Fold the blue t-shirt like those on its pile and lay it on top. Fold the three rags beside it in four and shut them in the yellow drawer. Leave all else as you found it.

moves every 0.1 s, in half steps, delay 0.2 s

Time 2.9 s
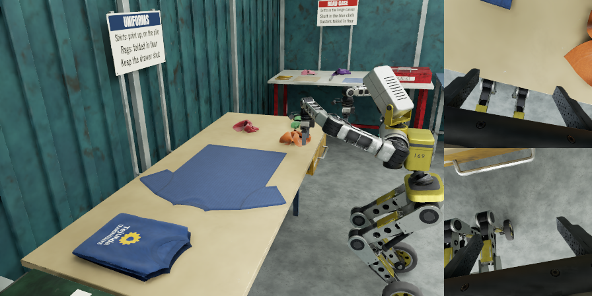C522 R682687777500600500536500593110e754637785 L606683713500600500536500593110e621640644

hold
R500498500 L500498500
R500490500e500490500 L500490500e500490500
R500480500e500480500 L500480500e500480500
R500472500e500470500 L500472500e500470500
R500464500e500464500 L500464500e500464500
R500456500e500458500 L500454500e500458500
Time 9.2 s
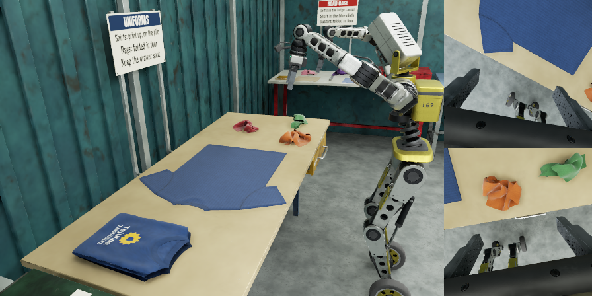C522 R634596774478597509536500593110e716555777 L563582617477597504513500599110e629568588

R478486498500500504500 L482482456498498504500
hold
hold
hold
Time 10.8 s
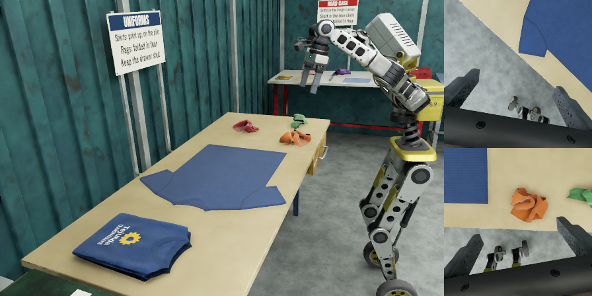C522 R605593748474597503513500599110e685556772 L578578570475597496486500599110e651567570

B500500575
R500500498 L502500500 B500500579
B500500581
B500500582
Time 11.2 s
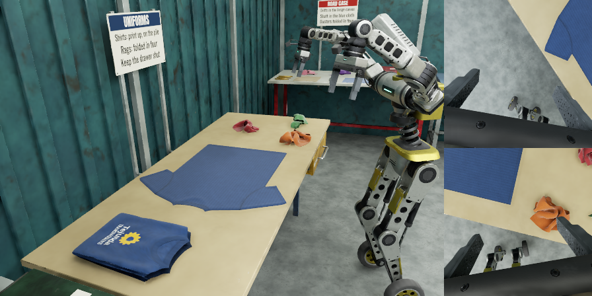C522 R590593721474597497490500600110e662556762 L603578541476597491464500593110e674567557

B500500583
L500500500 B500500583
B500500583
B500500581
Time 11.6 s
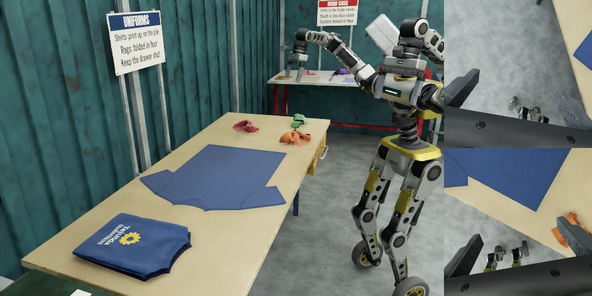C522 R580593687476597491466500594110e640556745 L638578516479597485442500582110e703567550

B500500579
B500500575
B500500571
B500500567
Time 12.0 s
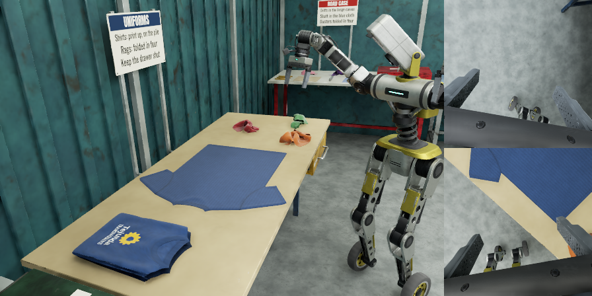C522 R579593654478597485444500583110e624556724 L676578501483597481424500566110e731567549

B500500562
B500500556
R498500502 L498500500 B500500549
B500500542
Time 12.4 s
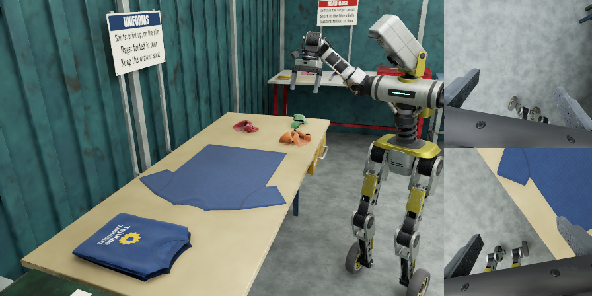C522 R584593628481597482430500571110e615556705 L708578496487597478413500550110e753567554

B500500535
L498500500 B500500527
R500498502 B500500520
B500500512
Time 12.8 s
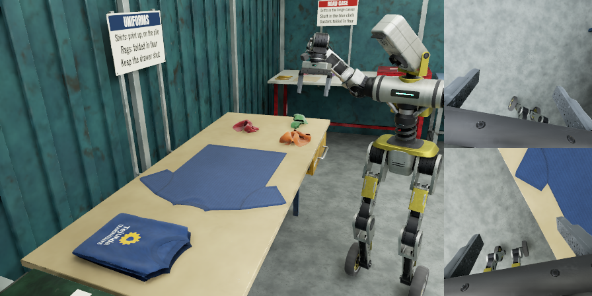C522 R589593613484597480422500563110e611556694 L726578496490597476408500540110e764567558

R498500502 L496500500 B501500504
B507500500
L498500500 B517500499
B528500499
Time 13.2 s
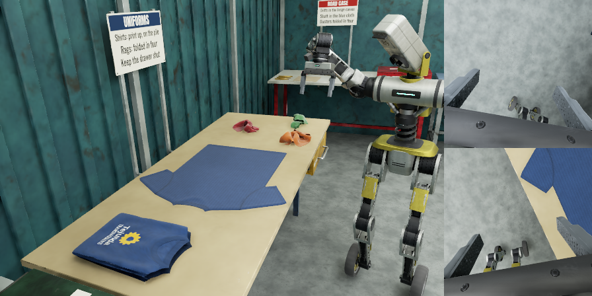C522 R589593611484596479421500561110e610556691 L729578496490597476408500538110e765567559

B538500500
B547500500
B555500499
B560500499
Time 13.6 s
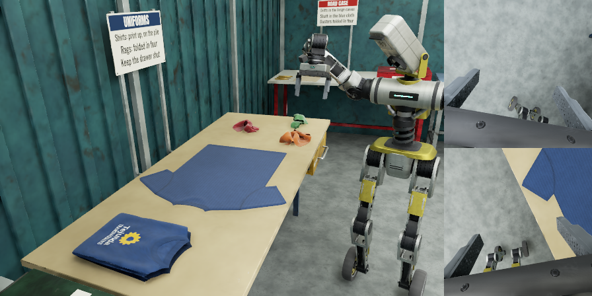C522 R580593599484596479421500561110e600556679 L719578484490597476408500539110e756567546

B564500499
B567500499
B568500499
B566500500
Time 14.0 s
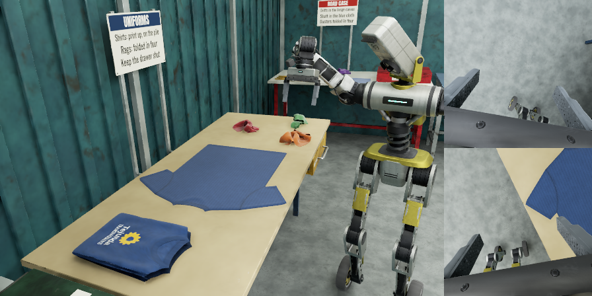C522 R563593577484596479421500562110e584556658 L702578462490597476408500539110e739567525

B563500500
B559500499
B553500499
B545500499
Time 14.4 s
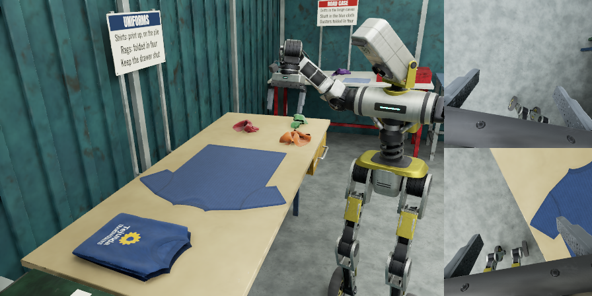C522 R545593555484597479421500562110e567556636 L684578440490597476408500539110e721567503

B536500500
B527500500
B516500500
hold
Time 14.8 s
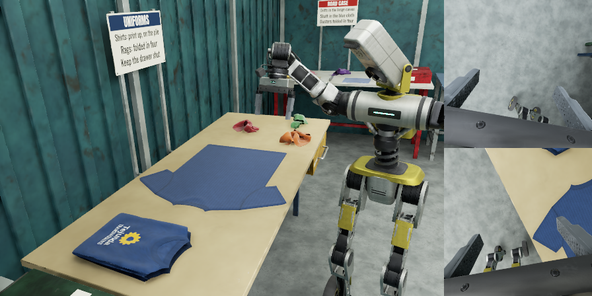C522 R535593542484597479421500562110e556556623 L674578427490597477408500539110e711567490

hold
hold
hold
hold
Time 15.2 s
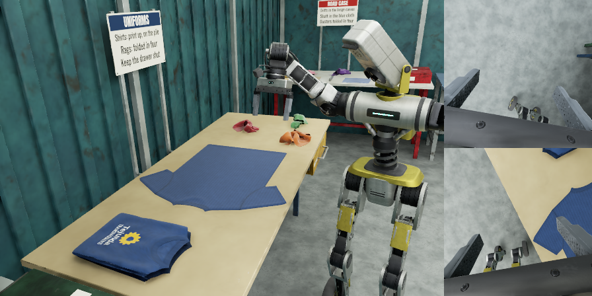C522 R535593542484596479421500562110e556556622 L673578426490597476408500539110e710567489

hold
hold
hold
B500500495
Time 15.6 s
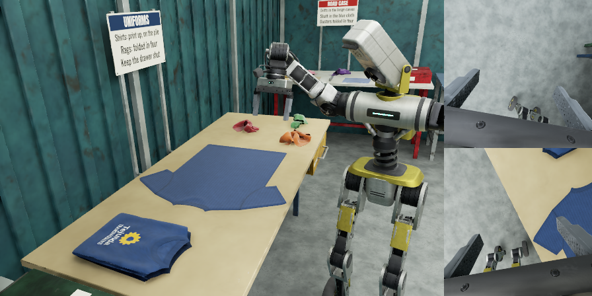C522 R534593542484596479422500562110e556556622 L673578426490597476408500539110e710567489

B500500488
B500500480
L498500500 B500500472
L498500500 B500500464
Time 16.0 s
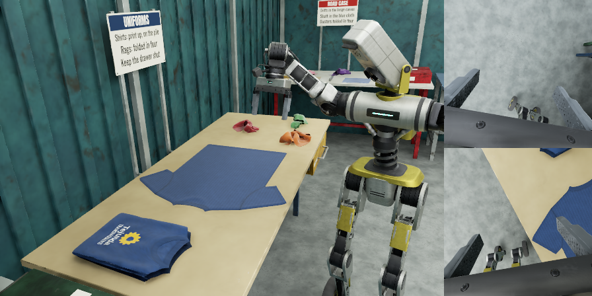C522 R533593546483596480424500564110e556556626 L668578426489597477409500542110e707567487

R498500502 B500500457
B500500450
L498500500 B500500444
R500500502 L496500500 B500500438
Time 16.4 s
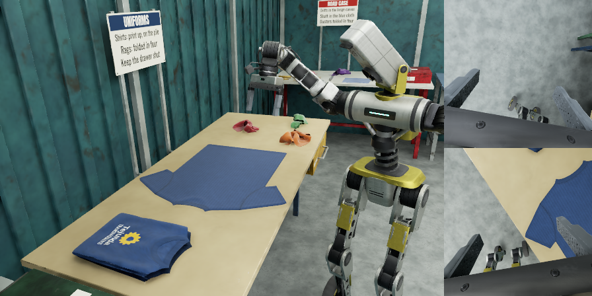C522 R527593563481596482432500574110e561556639 L646578426487597478415500553110e693567482

B500500433
B500500428
B500500425
B500500422
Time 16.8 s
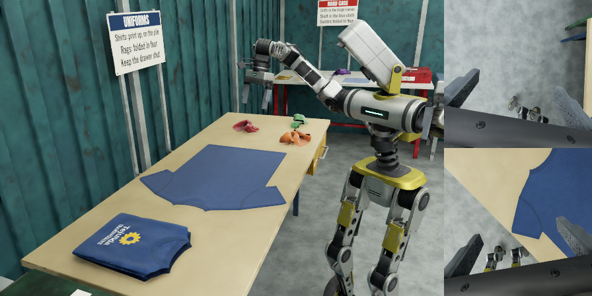C522 R523593591478596486448500586110e572556659 L612578433483597481428500569110e669567479

B500500419
B500500417
R500500502 B500500416
B500500417
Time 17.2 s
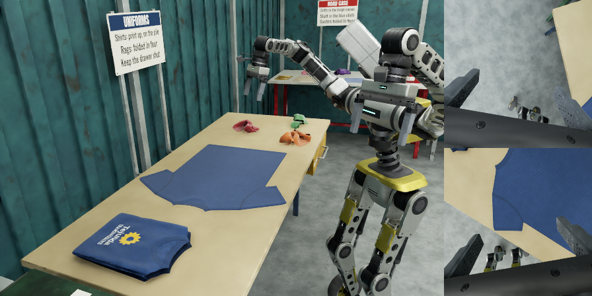C522 R526593624475596492470500596110e590556679 L575578450479597486446500584110e641567481

B500500418
B500500419
B500500421
B500500424
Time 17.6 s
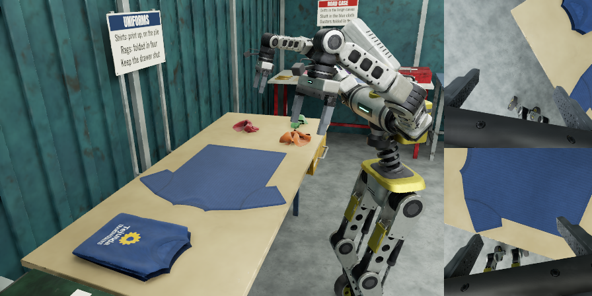C522 R538593657474596498495500600110e613556695 L541578477476597492469500595110e613567490

B500500428
R500500498 B500500433
B500500438
B500500444
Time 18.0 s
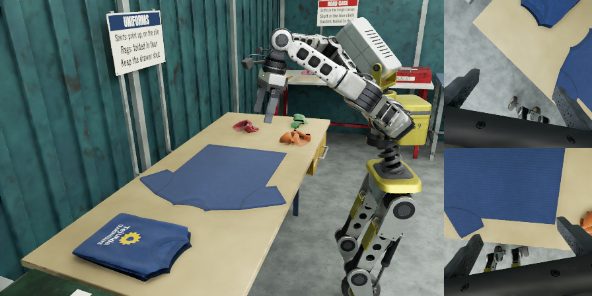C522 R554593683474596504517500599110e635556703 L518578506475597497490500600110e591567503

B500500451
B500500457
L502500498 B500500464
R498500498 B500500472
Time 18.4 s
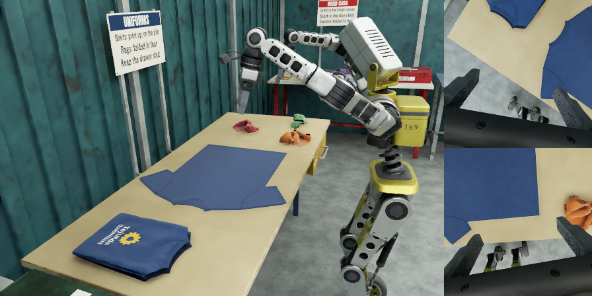C522 R569593699475596508532500595110e652556706 L506578529475597501506500600110e578567515

B500500480
L500500498 B500500488
R498500498 L500500496
hold
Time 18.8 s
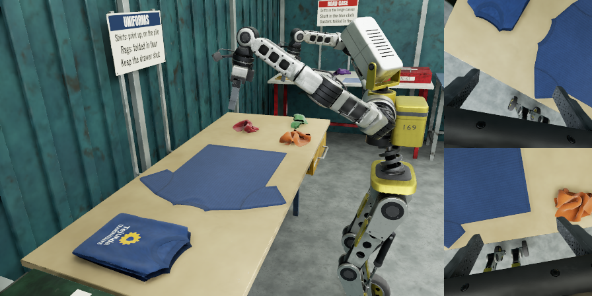C522 R576593705476596510538500593110e659556706 L503578540475597503512500599110e573567521

hold
hold
hold
hold
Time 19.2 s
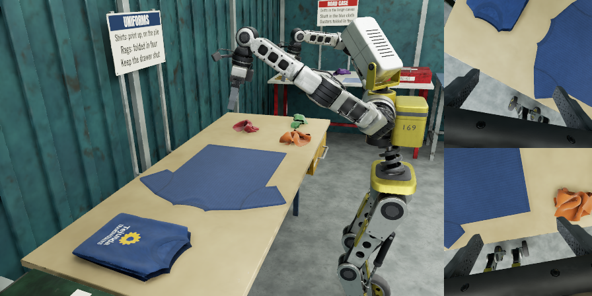C522 R575593704476596510538500593110e659556706 L503578539475597503512500599110e573567521

R500506500e500506500 L500506500e500506500
R500516500e500516500 L500518500e500516500
R500528500e500528500 L500528500e500528500
R500538500e500538500 L500536500e500538500
R500546500e500544502 L500546500e500546496
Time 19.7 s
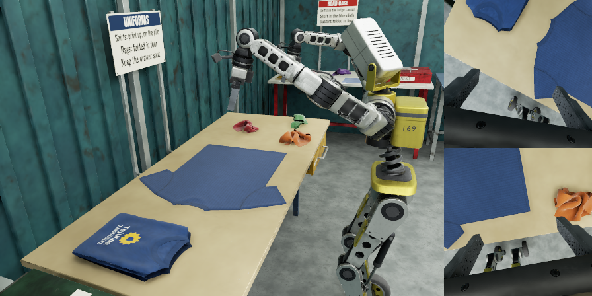C522 R575596704476596510538500593110e659559706 L502581539475597503512500599110e573570520

R500552500e500546502 L500552500e501548492
R500550500e500544502 L500550500e501546494
R500544500e500542500 L500544500e500544498
R500540500e500540500 L500540500e500542500
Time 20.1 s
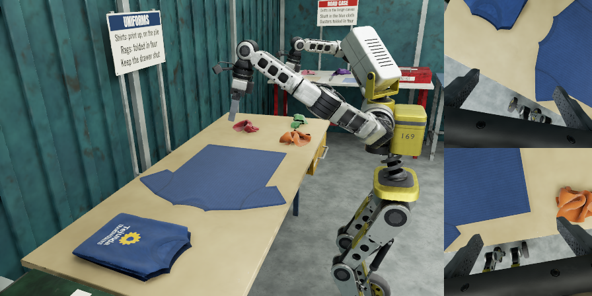C522 R575606704476596510538500593110e659569707 L502591539475597503512500599110e573580519

R500538500e500540500 L500538500e500538502
R500540500e500540500 L500540500e500540500
R500538500e500540500 L500538500e500540502
R500540500e500540500 L500540500e500540500
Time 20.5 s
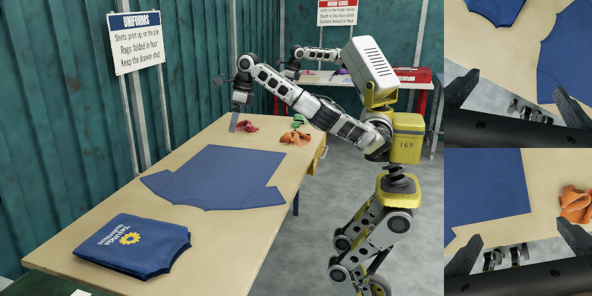C522 R575615704476596510538500593110e659578707 L502600539475597503512500599110e573589519

R500538500e500540500 L500538500e500538500
R500540500e500540500 L500540500e500540500
R500540500e500540500 L500540500e500540500
R500540500e500540500 L500540500e500540500
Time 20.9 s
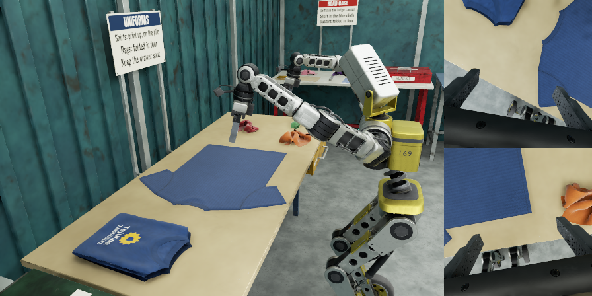C522 R575624704476596510538500593110e659586707 L502609539475597503512500599110e573598519

R500538500e500540500 L500540500e500540500
R500540500e500540500 L500540500e500540500
R500540500e500538498 L500538500e500538500
R500538500e500538498 L500538500e500538502
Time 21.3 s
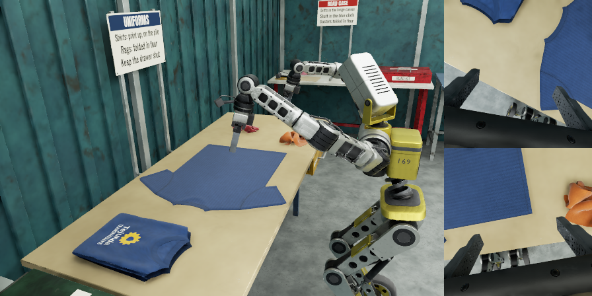C522 R575632704476596510538500593110e659595707 L502618539475597503512500599110e573606519

R500538500e500540498 L500538500e500538502
R500534500e500540498 L500534500e501536506
R500524500e500534496 L500524500e499530510
R500512500e500520498 L502512500e499518506
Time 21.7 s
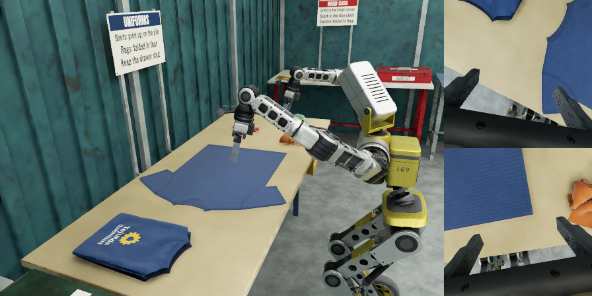C522 R575641704476596510538500593110e659604706 L502626539475597503512500599110e573615520

hold
hold
hold
R500502500
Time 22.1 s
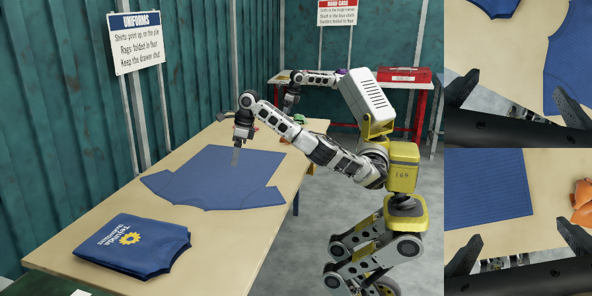C522 R575643704475596510538500593110e659606706 L503628539475597503512500599110e573617521

hold
L498502502
L499504506502500500500
L497506514506500501500
L494508523510500501500
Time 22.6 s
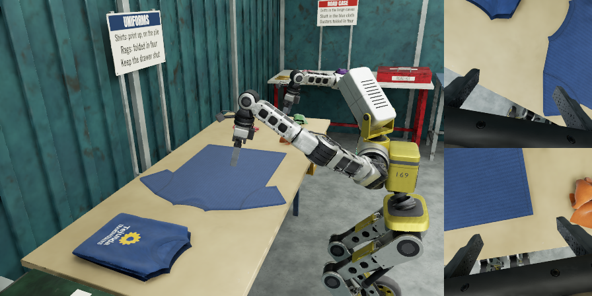C522 R575643704476596510538500593110e659606706 L502628540475597503512500599110e573617521

L493510533516502500500
L492514545522502500500
L491516553526500499500
L492516563530500497500
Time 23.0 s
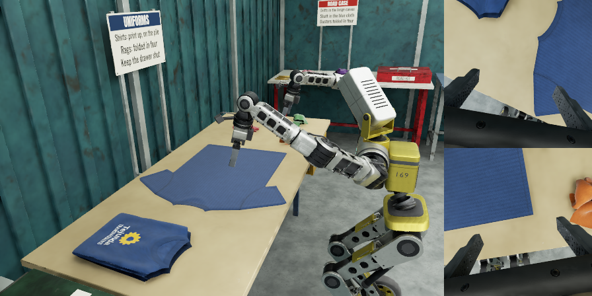C522 R575643704476596510538500593110e659606706 L501631547474596515513489598110e572619520

L497514573536498494500e493514495
L502510578541498492500e495516492
L506504584547496489500
L509500590551494485500
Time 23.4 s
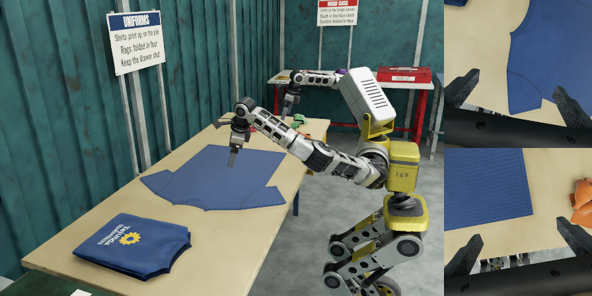C522 R575643704476596510538500593110e659606706 L500633562478590538511463592110e570623519

L515490591554494479500
L523480590560494472500
L527468586563492466500
L530456577564490457500e496532484
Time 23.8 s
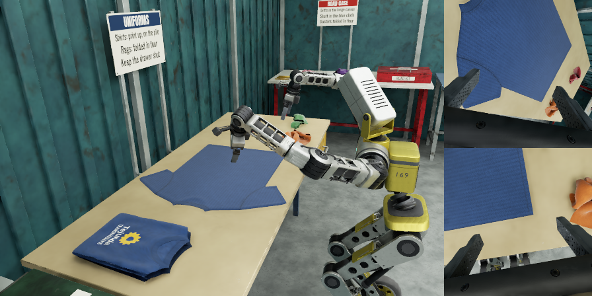C522 R575643704476596510538500593110e659606706 L504632581488570570498429570110e568629518

L533442567567490449500e498532482
L531430553568492441500e496536484
L528422537568496433500e497540486
L522416520567498425500e498540484
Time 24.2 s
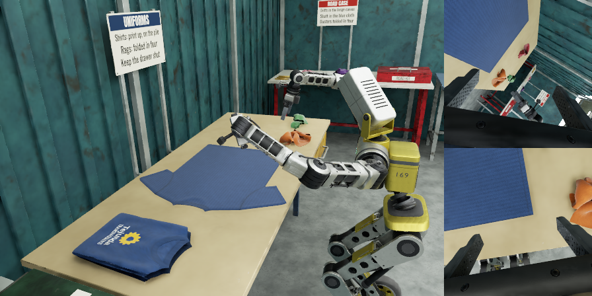C522 R575643704476596510538500593110e659606706 L511619596501530595463412529110e567637514

L514412501566502417500e502540482
L504412481567506409500
L492416465565512403500
L481426450563518401500
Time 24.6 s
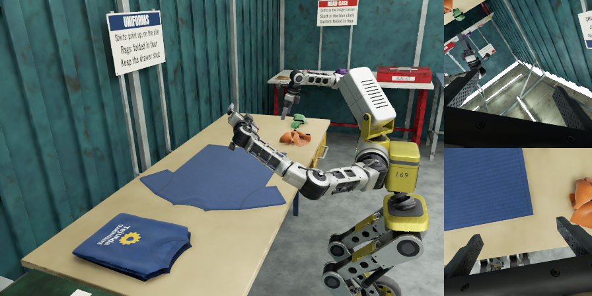C522 R575643704476596510538500593110e659606706 L514601597504479598416446492110e567645511

L470438439562524397500
L461456434562530393500
L453472434560536392500
L450490443557542390500
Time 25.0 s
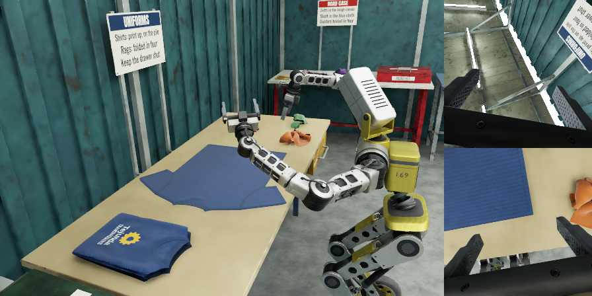C522 R575643704476596510538500593110e659606706 L508587585486440579403524501110e569653506

L452508461557548384500
L459526488552552380500
L474542521545554383500
L493554551535552388500
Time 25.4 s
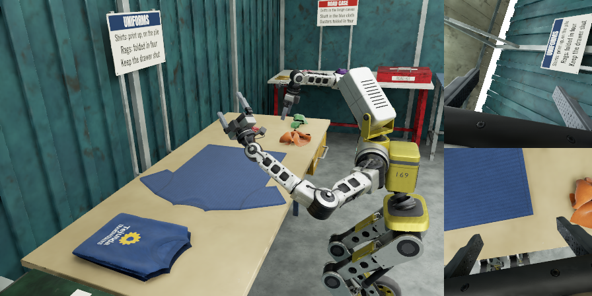C522 R575643704476596510538500593110e659606706 L498588576455437563460578549110e573657502

L513562571526548393500e498492500
L534568583516542398500e496482502
Re500496500 L551574583506532403500e498474502
L564580578499526410500e498470504
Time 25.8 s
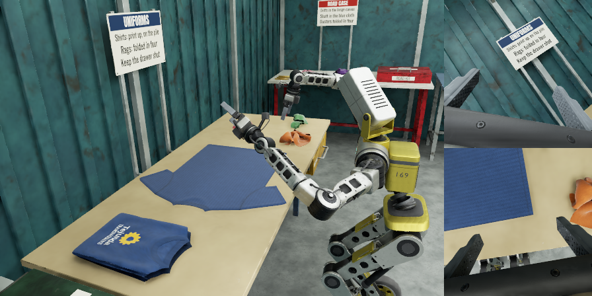C522 R575643704476596510538500593110e659606706 L500601590439468573543563564110e573655502

L573586567493518414500e498472504
L580588552488510419500e498472504
L584590538482504423500e499470506
L585592522479498428500e500470504
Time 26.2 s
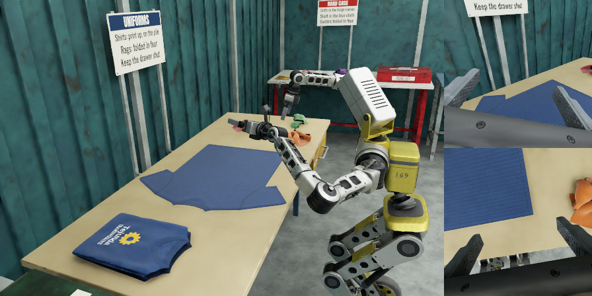C522 R575643704476596510538500593110e659606706 L515619605443511581581523554110e572649502

L585590506475492434500e501472506
L582584492472486440500e500474504
L578580478471482449500e502476504
L573574469469480455500e502478504
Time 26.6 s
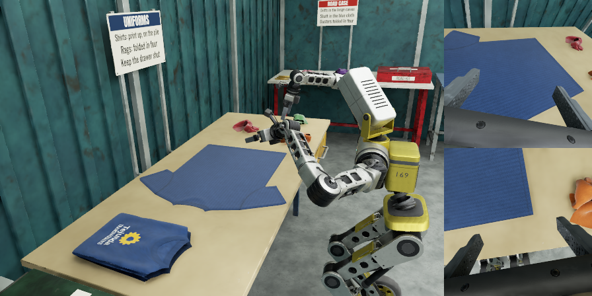C522 R575643704476596510538500593110e659606706 L534639607454551573582492557110e573643503

L566566459470476461500e504476504
L560556456471476467500e504476504
L554548452471476473500e504478504
L547542451472476477500e502482504
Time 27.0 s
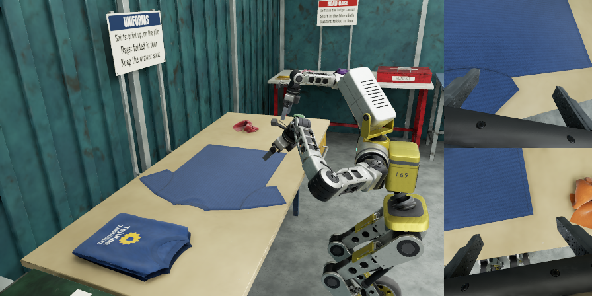C522 R575643704476596510538500593110e659606706 L548653598462577552566484573110e574638503

L541534452474478482500e504484502
L534526454477480486500e504486502
L528520459479482490500e504486502
L525516465483484492500
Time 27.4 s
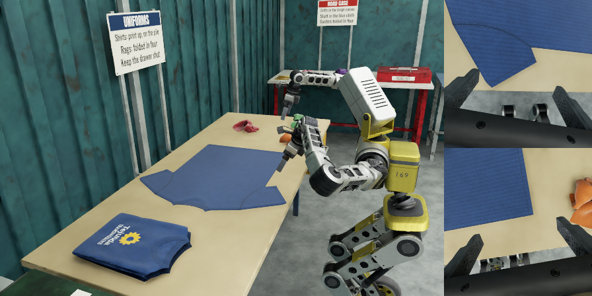C522 R575643704476596510538500593110e659606706 L558661588467590529551491585110e575635504

L519512472485488493500
L514508479490490497500
L509504485492494499500
L505502491496496498500
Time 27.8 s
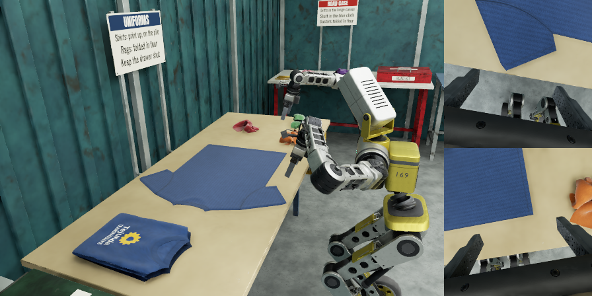C522 R575643704476596510538500593110e659606706 L562663582468594516542498591110e575633504

hold
hold
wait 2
R505498506
R509494511500504502500
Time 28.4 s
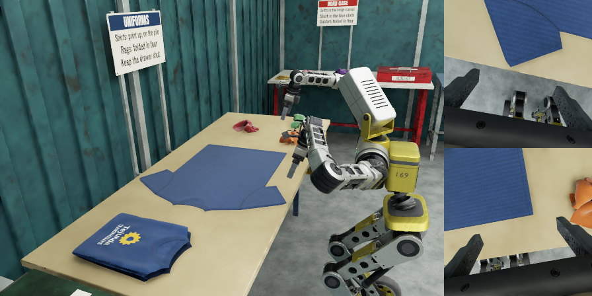C522 R575643704476596510538500593110e659606706 L562664580469594514540500592110e575633504

R514490519500506504500
R519488526501506506500
R523486534499508506500e533500505
R528484537499510506500e536498502
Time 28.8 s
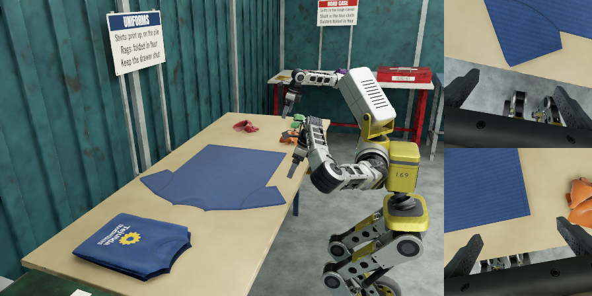C522 R578641708473596511541501591110e663607707 L562664580469594514540500591110e575633504

R534482541499512508500e543502506
R541482546499514510500e549508509
R545484550497514510500e553512511 L500500500
R549488551495514511500e555516511
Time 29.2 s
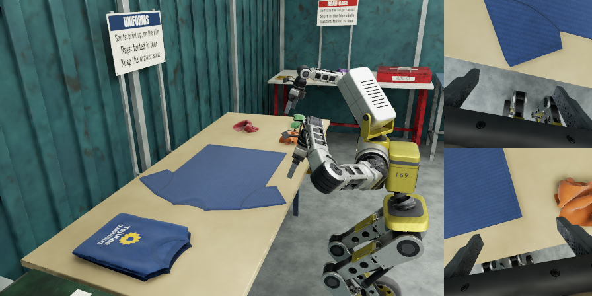C522 R586638717468594512549505587110e672607709 L562664580469594514540500591110e575633504

R551492551493514513500e559522512
R553496549493514513500e559528512
R555500547491512513500e559534512
R553508543489512515500e558542514
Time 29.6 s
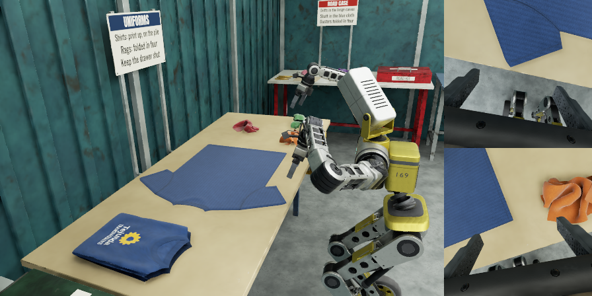C522 R597636728461591512557514581110e685612711 L562664580469594514540500591110e575633504

R548516537487510515500e554550515
R541522530485508516500e548556515
R532528523483504516500e542560514
R523532514481500516500e534564515
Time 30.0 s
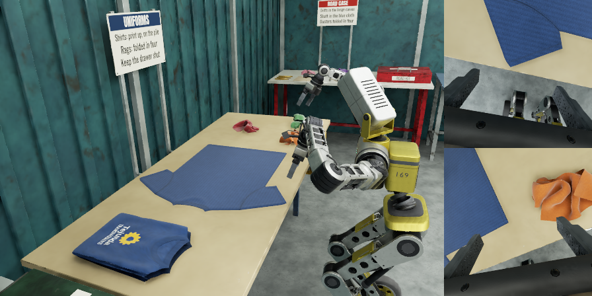C522 R607639736451587506560528575110e696623714 L562664580469594514540500591110e575633504

R513536505481498516500e522570518
R502538498483496514500e512568517
R497544492485496510500e502564516
R495550490486498501500
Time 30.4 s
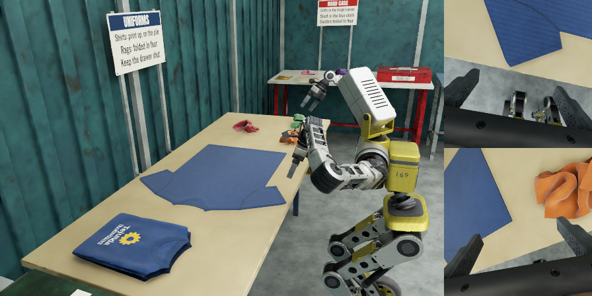C522 R610646737440580495554545571110e702638718 L562664580469594514540500591110e575633504

R493552487487500495500e489550513
R488552481489498493500e485544514
R479546474491494493500e477540512
R475542468493492493500
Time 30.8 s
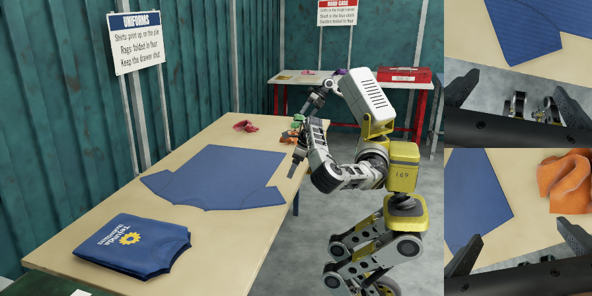C522 R608657734441580486554551567110e700649721 L562664580469594514540500591110e575633504

R470538463497492492500e465532512 Le502500500
R466530457499490492500e461526514
R461522454501488492500e455516513 Le500500500
R461520454505486491500e455508513
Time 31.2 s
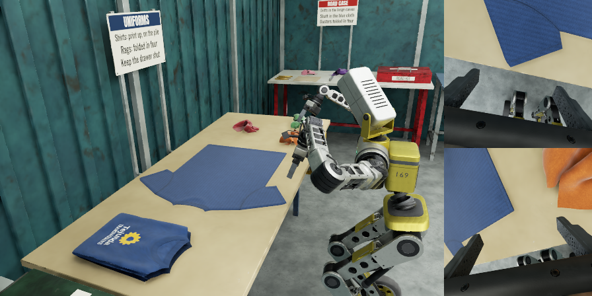C522 R602665727447582480552550569110e692656724 L562664580469594514540500591110e575633504

R465512453507486491500e453502511
R467508453509488491500e454494507 Le502498500
R470506457513488493500e456490506
R474500458515488492500e458484504 Le502498500
